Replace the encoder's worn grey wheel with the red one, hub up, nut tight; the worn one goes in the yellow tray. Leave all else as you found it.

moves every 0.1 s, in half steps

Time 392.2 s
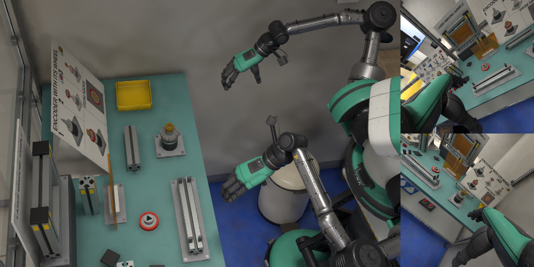C552 R553823561500600500403500475096t515488623i521606624m504606625r487607622l472604602e658768584 L546811449500600500597500525096t515512623i521394624m504394625r487393622l472396602e606781378

hold
hold
Ri501500500r500489501l500498501
Ri502500500m501500500r500458494l502476507
Ri502500500m502500500r502437467l506446496
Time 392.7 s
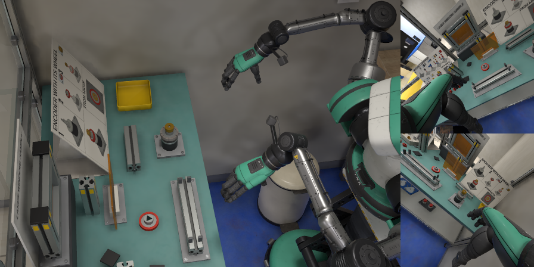C552 R553823561500600500403500475096t515488623i522605624m504606625r487589622l472597606e658768584 L546811449500600500597500525096t515512623i521394624m504394625r487393622l472396602e606781378

Rm502500500r503451448l507440468
Rl505463455
Rl501490466
Rl500500486
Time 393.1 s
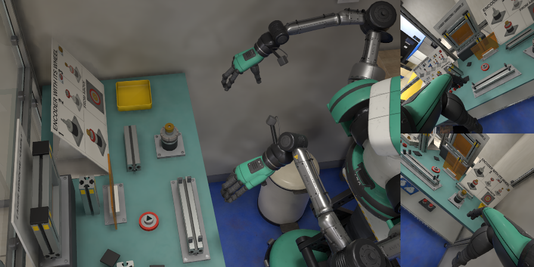C552 R553823561500600500403500475096t515488623i523606624m506606625r490540571l478538564e658768584 L546811449500600500597500525096t515512623i521394624m504394625r487393622l472396602e606781378

Rr500500495l500501494
hold
Li501500500r500511501l500502501
Li502500500m501500500r500542494l502524507
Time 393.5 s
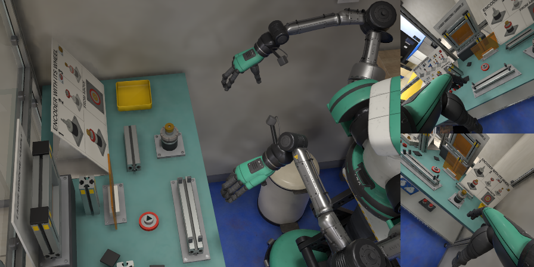C552 R553823561500600500403500475096t515488623i523606624m506606625r490540566l479539560e658768584 L546811449500600500597500525096t515512623i522394624m504394625r487401622l472398603e606781378

Li502500500m502500500r502563467l506554496
Lr503550448l507560468
Ll505537455
Ll501510466
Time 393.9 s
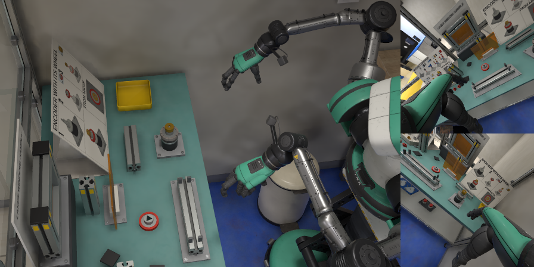C552 R553823561500600500403500475096t515488623i523606624m506606625r490540566l479539560e658768584 L546811449500600500597500525096t515512623i523394624m506394625r490461572l479462570e606781378

Ll500500486
Lr500499495l500499494
B502499498
B507497493
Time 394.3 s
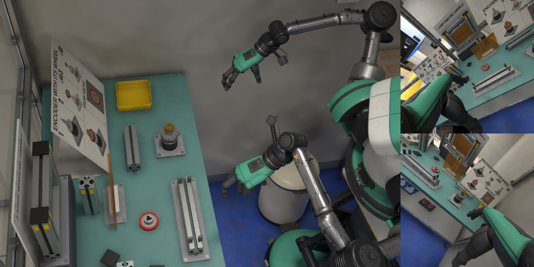C552 R553822561500600500403500475096t515488623i523606624m506606625r490540566l479539560e658768584 L546810449499600500597501525096t515512623i523394624m506394625r490460567l479461560e606781379

B515494487
L494502501 B522492481
B528489475
B533487470
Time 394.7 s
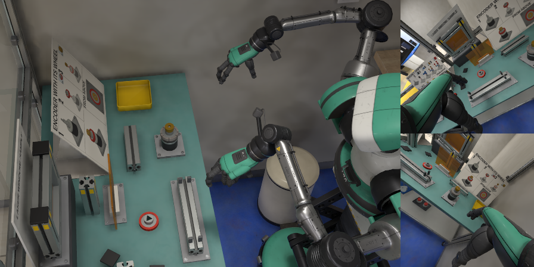C552 R548823569500600500402500481096t515488623i523606624m506606625r490540566l479539560e655768585 L534811458500600500598501519096t515512623i523394624m506394625r490460566l479461560e592781383

B537485466
B539484464
B540483463
B540483463
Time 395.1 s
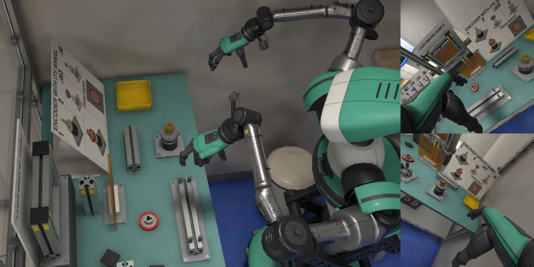C552 R541823584500600500400500492096t515488623i523606624m506606625r490540566l479539560e649768588 L516811475500600500600500508096t515512623i523394624m506394625r490460566l479461560e566781393

B538484465
B535486468
B531488472
B525490477
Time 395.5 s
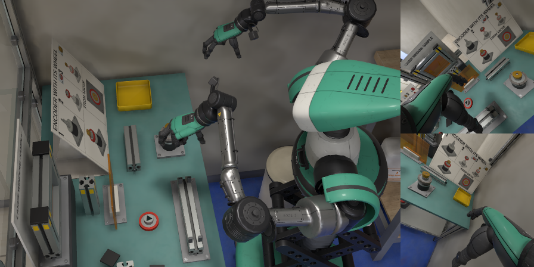C552 R536823595500600500400500500096t515488623i523606624m506606625r490540566l479539560e645768591 L502811489500600500600500500096t515512623i523394624m506394625r490460566l479461560e543781405

B518493484
B510496491
hold
hold
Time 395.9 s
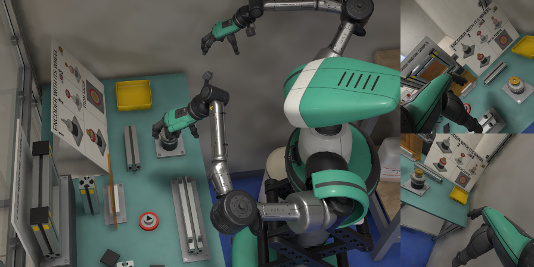C552 R535823600500600500400500503096t515488623i523606624m506606625r490540566l479539560e643768593 L498811495500600500600500497096t515512623i523394624m506394625r490460566l479461560e536781410

hold
hold
hold
hold
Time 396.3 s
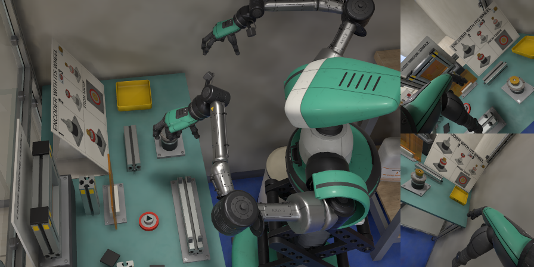C552 R535823600500600500400500503096t515488623i523606624m506606625r490540566l479539560e643768593 L498811494500600500600500497096t515512623i523394624m506394625r490460566l479461560e536781410

hold
hold
Re501510506
Re504532515
